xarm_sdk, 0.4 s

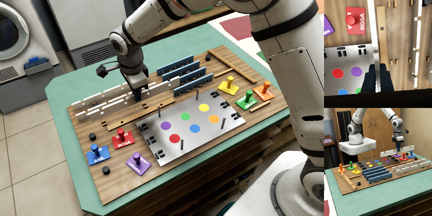R 601 108 140, 2 0 -100, 98 -21 2, 7. Base. Camera 119 373 719, 51 -39 -77, -65 -76 -5
arm.set_servo_cartesian([600.9, 107.6, 139.7, 179.0, -0.4, 77.7])
arm.set_gripper_position(57)
base.move(0.0, 0.0, 0.0)

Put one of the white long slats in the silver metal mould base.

arm.set_servo_cartesian([514.9, 60.9, 139.7, 179.2, -0.2, 77.7])
arm.set_gripper_position(0)
base.move(0.1, 0.0, 0.0)
